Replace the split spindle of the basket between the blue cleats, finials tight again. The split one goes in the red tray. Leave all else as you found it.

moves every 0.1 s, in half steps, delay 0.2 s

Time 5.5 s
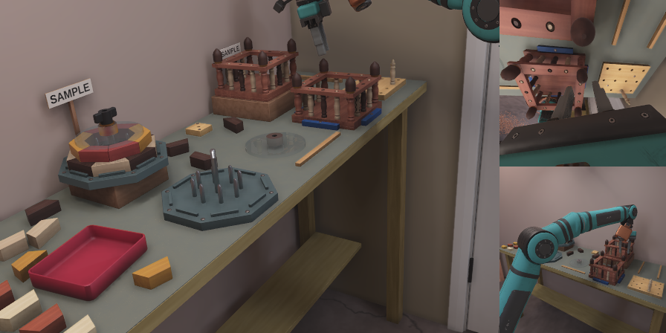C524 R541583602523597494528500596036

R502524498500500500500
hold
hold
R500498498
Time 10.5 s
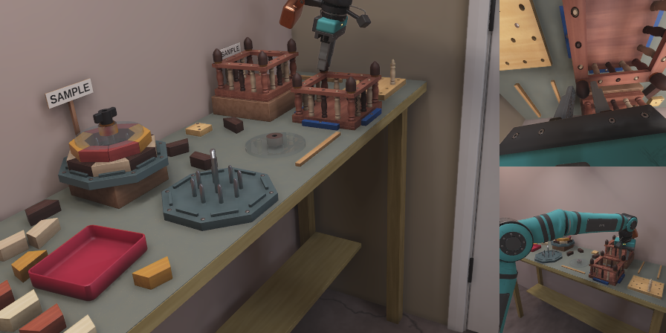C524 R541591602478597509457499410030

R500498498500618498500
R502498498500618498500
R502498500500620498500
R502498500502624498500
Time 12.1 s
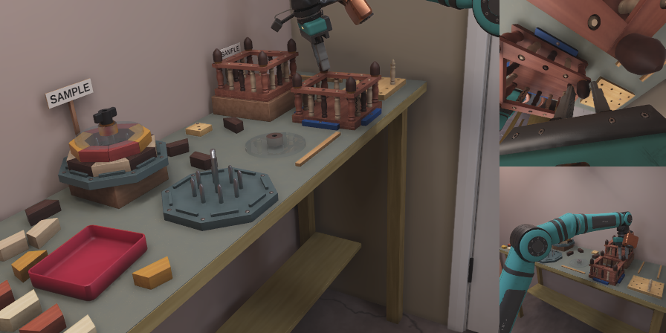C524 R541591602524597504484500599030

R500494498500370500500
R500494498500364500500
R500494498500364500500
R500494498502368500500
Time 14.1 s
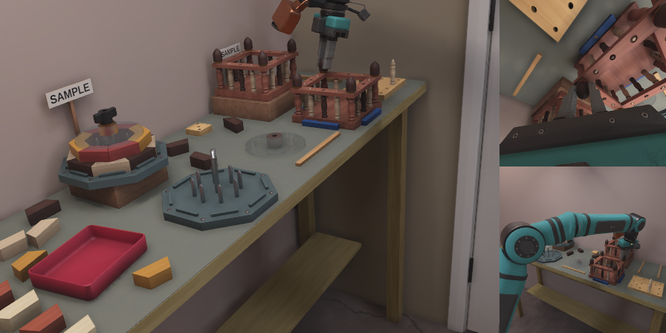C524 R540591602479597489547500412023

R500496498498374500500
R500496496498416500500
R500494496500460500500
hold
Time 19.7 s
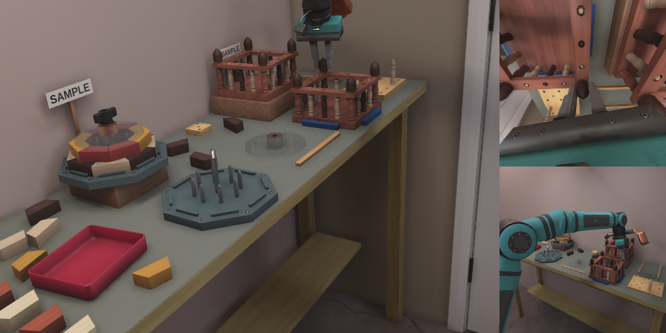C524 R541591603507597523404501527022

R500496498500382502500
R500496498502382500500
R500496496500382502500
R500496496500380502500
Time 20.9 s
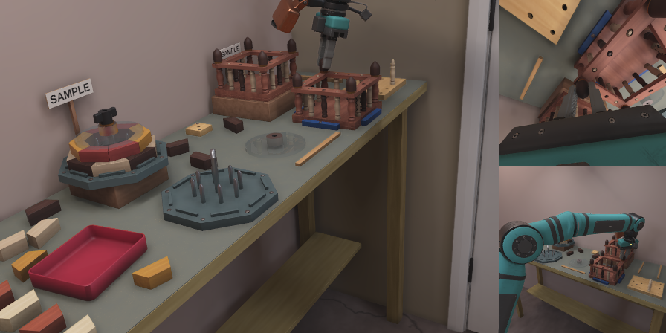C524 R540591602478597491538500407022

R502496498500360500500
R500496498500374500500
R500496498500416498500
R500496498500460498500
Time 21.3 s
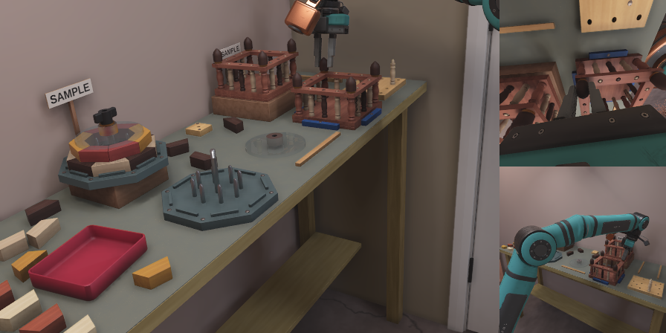C524 R541591602491597478594501466022

hold
hold
hold
R500496498500548500510
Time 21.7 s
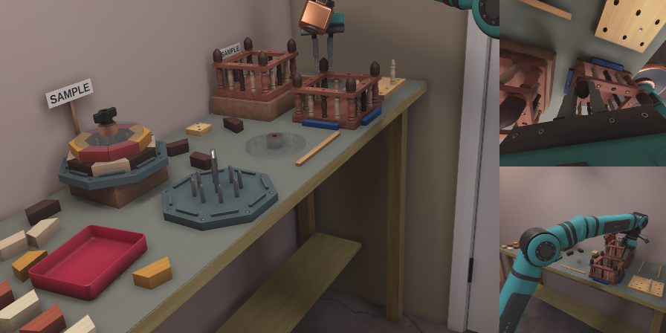C524 R541591602498597476600500493022

R500496498500596500508
R500496498500632500500
R498496498500640500500
R498498500500640500500
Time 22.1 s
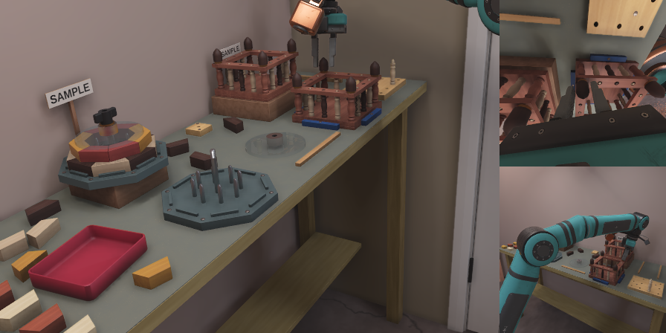C524 R541591602490597478592500460030

R498498500500638500500
R500498500502634500500
R500498498502632500500
R500496498502628500500
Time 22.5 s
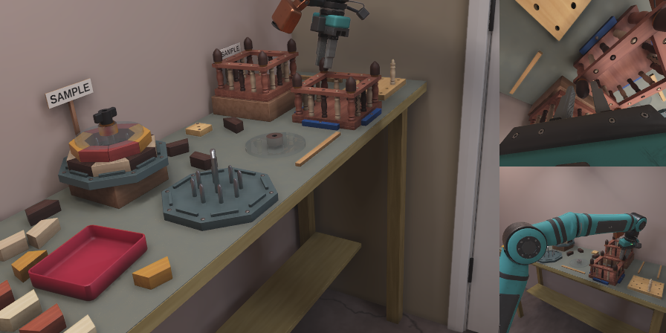C524 R540591602478597491532499405030

R500496498502624500500
R500498500502622500500
R500498500504620500500
R502498498502618500500
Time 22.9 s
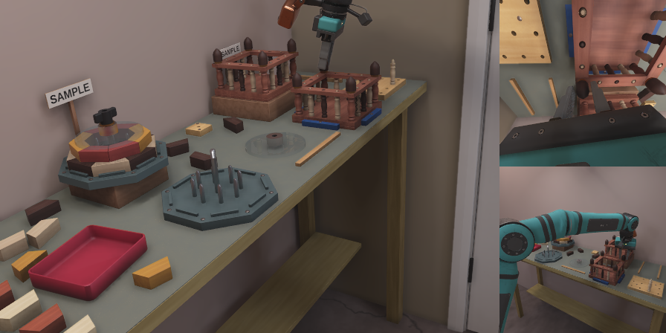C524 R541591602479597509457499410030

R500496498502616500500
R502496500502618500500
R500498500502618498500
R502498498500622498500
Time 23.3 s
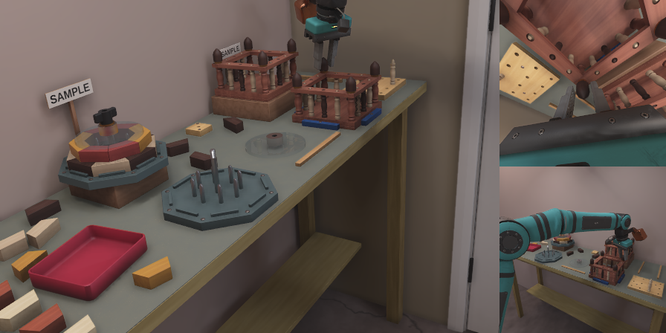C524 R541591602490597521408499460030

R502498498500624498500
R502496496500628500500
R502498496500630500500
R502498498500634500500
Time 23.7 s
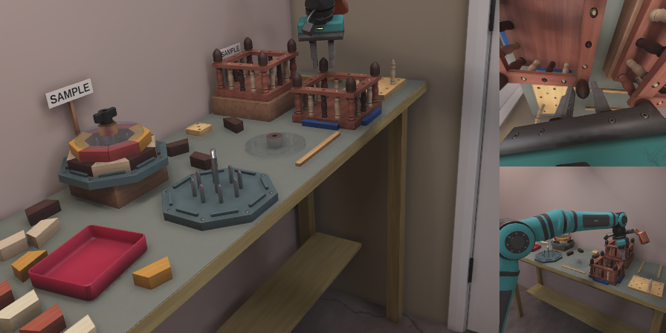C524 R541591603507597523405500533030

R502498498498636498500
R502498496498626498500
R502498496498584498500
hold
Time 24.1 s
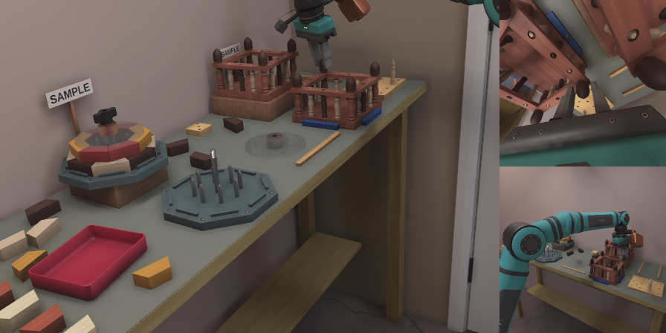C524 R541591602521597511458499591030

R502496498498510500500
hold
R500498498
R500498498500486500470
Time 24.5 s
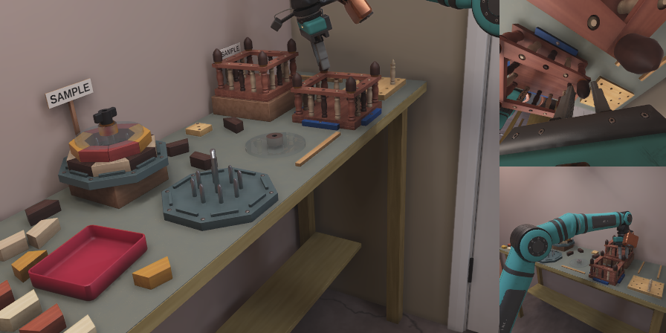C524 R541591602524597504484500599030

R500498498500442500500
R502496498500400500500
R502496498500372500500
R500496498500364500500
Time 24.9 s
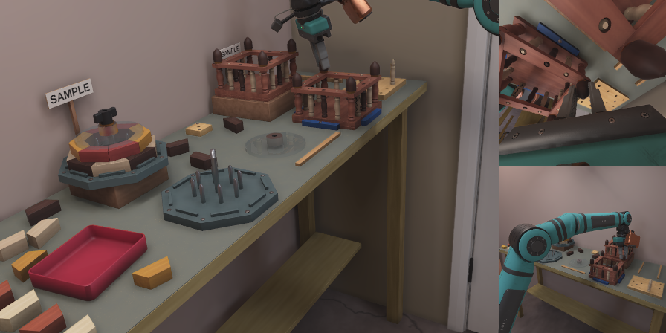C524 R541591602523597508467500594022

R500496498500366500500
R500496498500368500500
R500496498500372502500
R500496498500376502500
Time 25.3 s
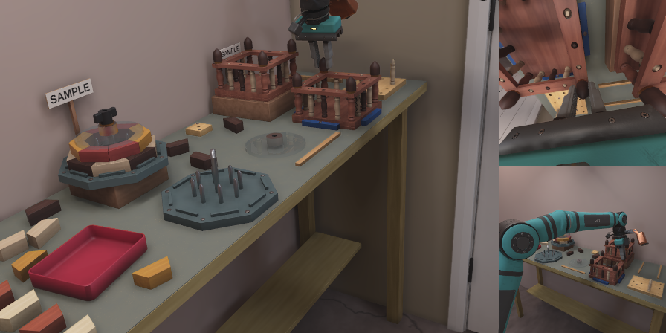C524 R541591602510597522409500542022

R500496498500380502500
R500496498502380500500
R500496498500380500500
R500496498500382502500
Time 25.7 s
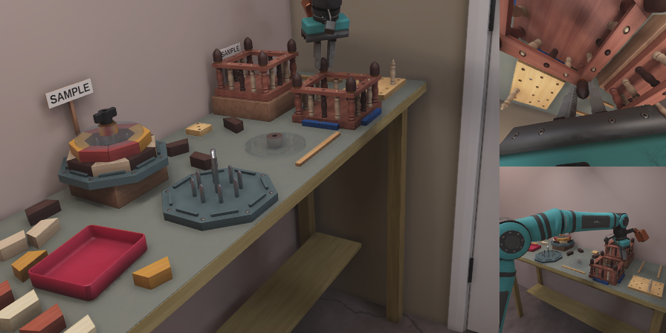C524 R541591602495597523403500478022

R500496498500382502500
R500496498500380502500
R500496498500376502500
R500496498500374502500
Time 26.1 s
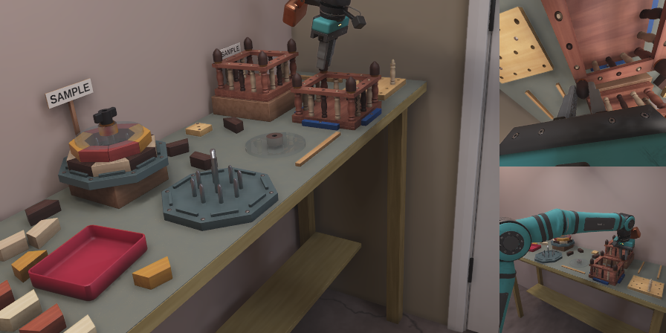C524 R540591602480597512449500414022

R502496498500372502500
R500496496500368500500
R500496496500364500500
R500498496498362500500
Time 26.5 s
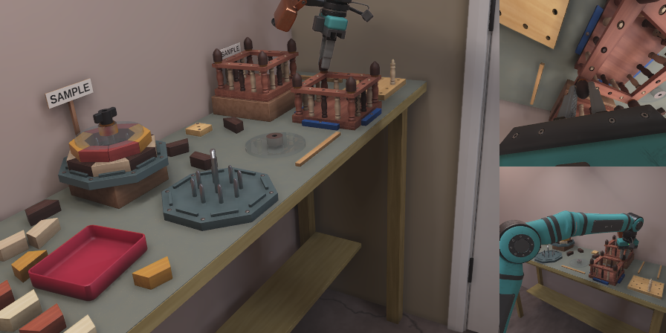C524 R541591602477597495522500402022

R502498498498360500500
R502498498498360500500
R502498498498380498500
R500498496498426498500
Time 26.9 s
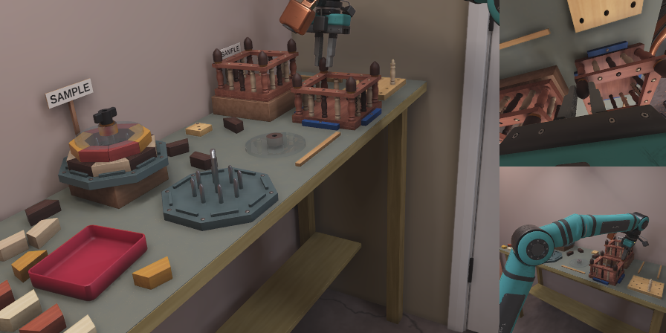C524 R541591602488597480587501451022

R500498498500468498500
hold
hold
hold
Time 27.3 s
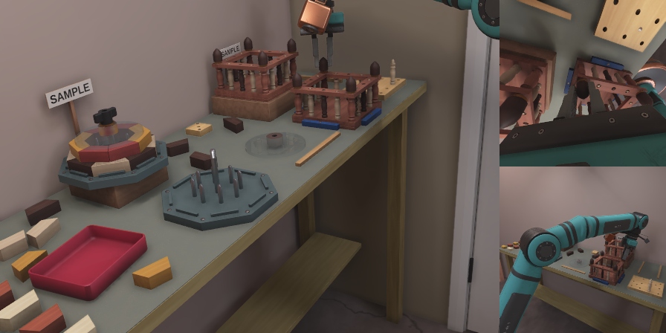C524 R541591602498597476600500492022

R500498498500548500510
R500498498500594500508
R500496498500632500500
R500494498500640500500
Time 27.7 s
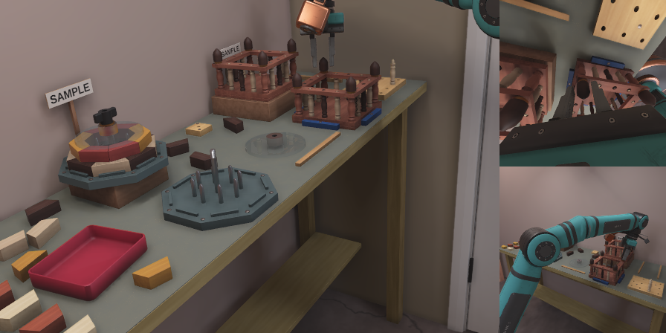C524 R541591602495597477598500479031

R498496498500640502500
R498496498502638502500
R500496498502634502500
R500498500502632500500
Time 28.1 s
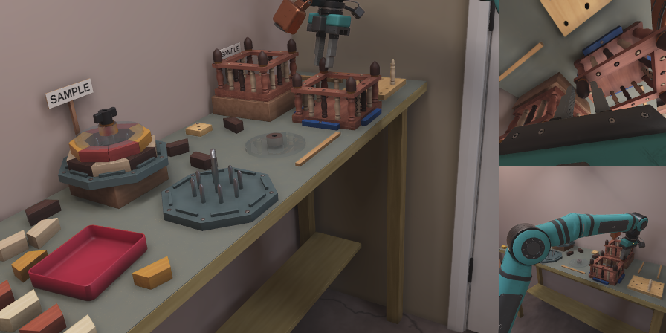C524 R541591602480597487551499414030

R500498500502630500500
R500498500502626500500
R500496498502622500500
R500496498502618500500
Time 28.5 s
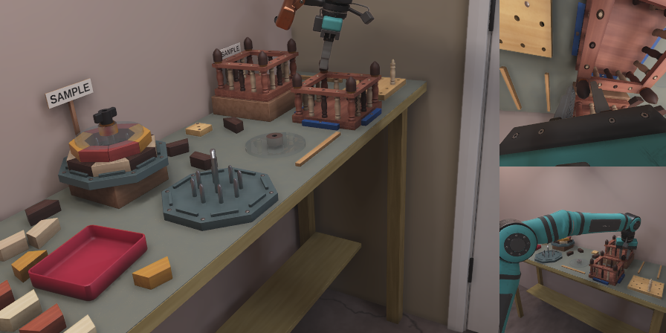C524 R541591602477597505474499403030

R500496498502618500500
R500498498502618500500
R502496500502618498500
R502496498502618498500
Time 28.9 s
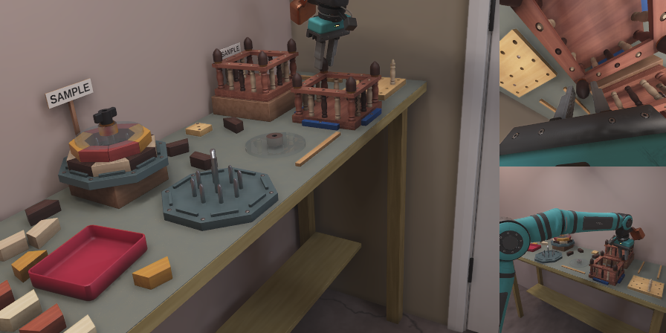C524 R541591602487597519417499445030

R502498498500620498500
R502498498500624500500
R502498498500628500500
R502496498500630498500
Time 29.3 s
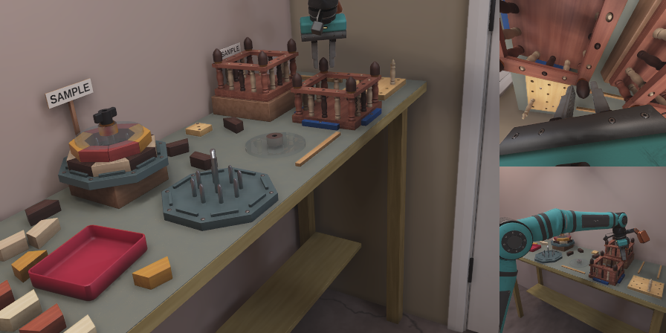C524 R541591602503597523401500514030

R502498498500634498500
R502498498500636498500
R502498496500626500500
R502498496498584500500
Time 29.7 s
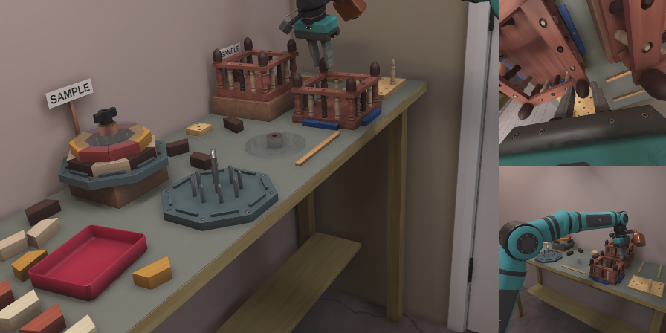C524 R541591602519597515441499580030

R502496496498540500500
hold
hold
R500498498
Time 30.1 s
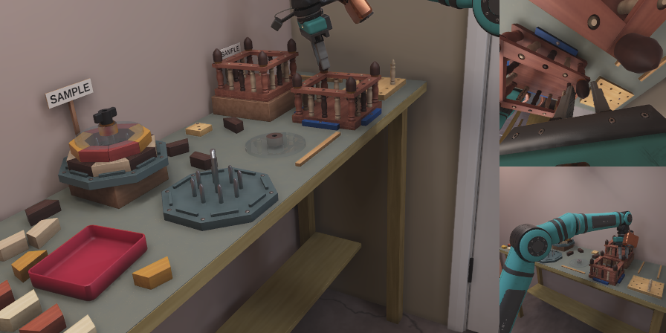C524 R541591602524597504484500599030

R500498500500486500470
R500498500500444500500
R500496500500400500500
R500496498500372500500
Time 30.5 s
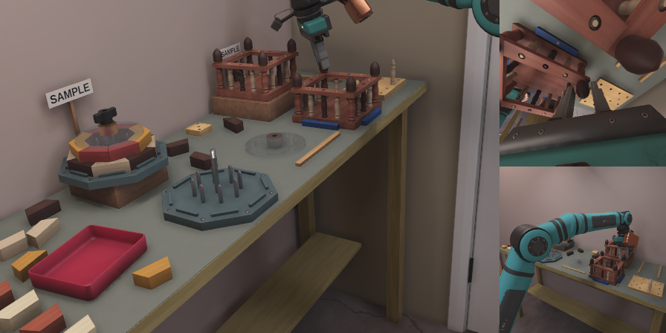C524 R541591602524597505480500598023

R500496498500364500500
R500496498502366500500
R500498500502368502500
R500498500502372502500
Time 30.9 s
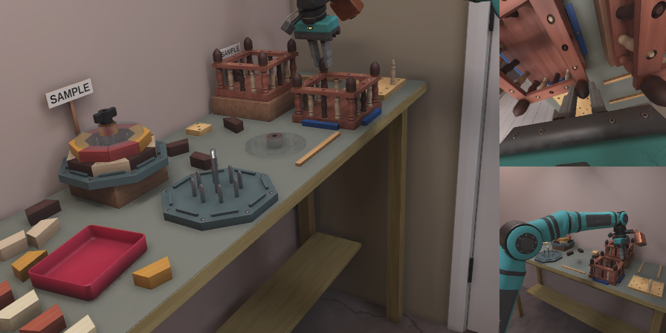C524 R541591602515597518419501559023

R500496500502376502500
R500496498502380502500
R500496498500382502500
R500498498500382502500
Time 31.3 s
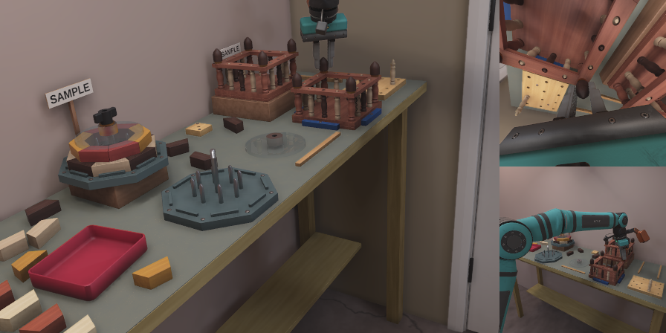C524 R541591603497597524401501486023

R500498498500382502500
R500496498500382502500
R500496498500382500500
R500498498500378500500
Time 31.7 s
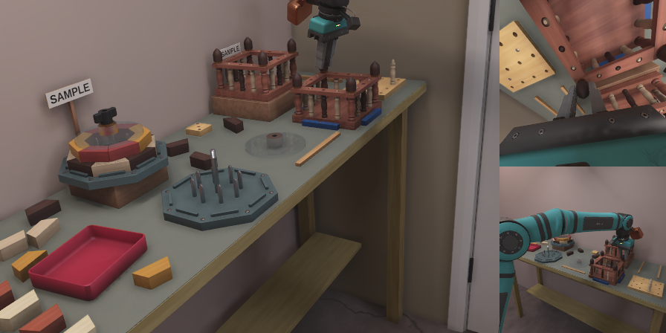C524 R541591602482597516435500424023

R500498496500376500500
R500496496498372502500
R500498496498368500500
R500498496498364500500
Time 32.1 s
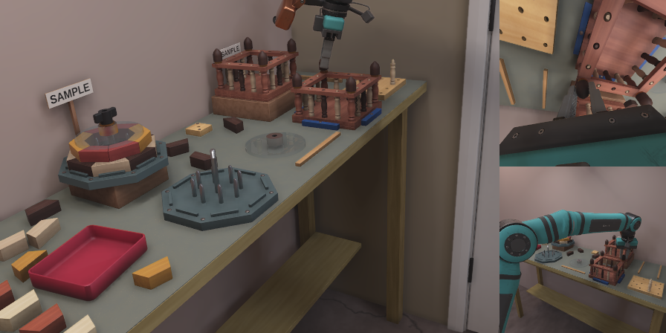C524 R541590602476597500503501400023

R502498496498362500500
R502496496498360500500
R502496498500360498500
R502492498500382498500
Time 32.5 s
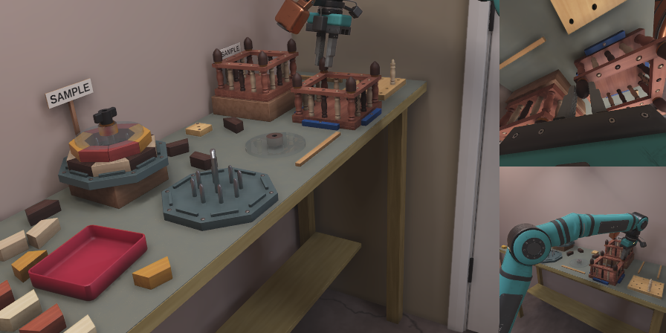C524 R541590602483597482575501434023

R500488496500426498500
R500488496
hold
R502494498
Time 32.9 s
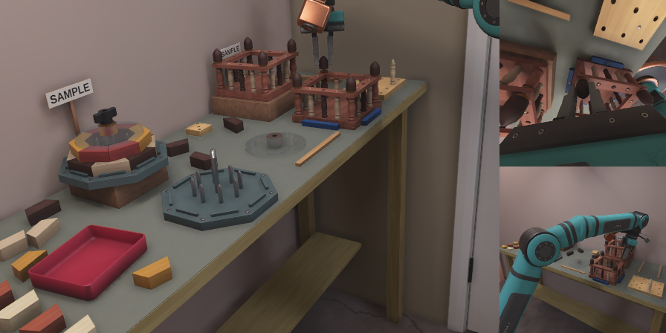C524 R541590602497597476600500491023

R500496500500500500500
hold
R500498498
hold
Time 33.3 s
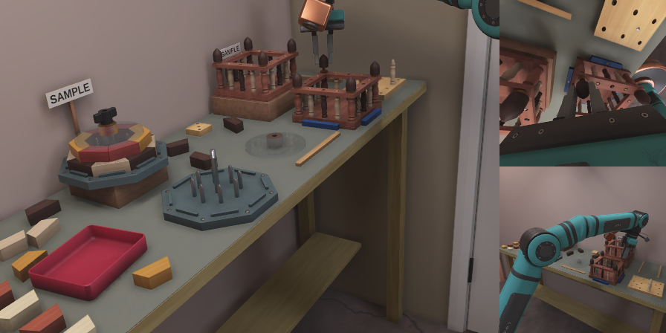C524 R541589602498597476600500492023

hold
R500478498500504500500
R502462500500514500500
R513450508500546500500
R526454517500580500500
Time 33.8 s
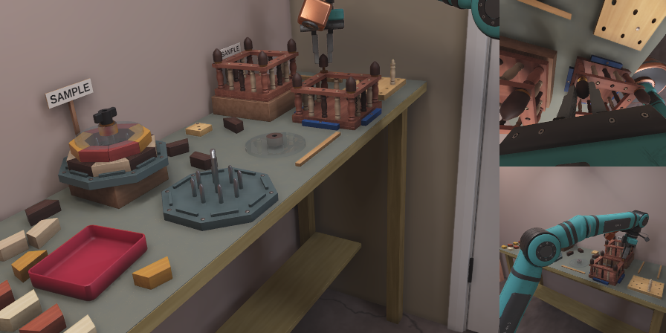C524 R541588602498597476600500491023

R541468529500608500500
R550486538500620500500
R555504543500626500500
R555516545502628500500
